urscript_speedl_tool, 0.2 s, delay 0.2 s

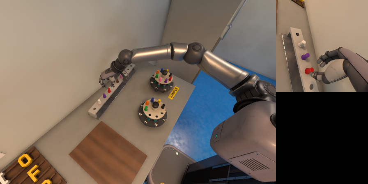R -122 525 443, 0 100 0, -100 0 -8, 22, tips 13 22 105, 20 57 105, 5 57 105, -8 34 55. Base. Camera 630, 6 79 61, 100 -8 0

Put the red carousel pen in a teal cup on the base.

speedl(in_tool([0.001, -0.002, 0.040, 0.00, 0.00, 0.00]), a=5)
rq_move(174)
set_thumb([0.000, 0.000, 0.000])
set_index([0.000, 0.000, 0.000])
set_middle([0.000, 0.000, 0.000])
set_ring([0.000, 0.000, 0.000])
set_base([0.000, 0.000, 0.00])
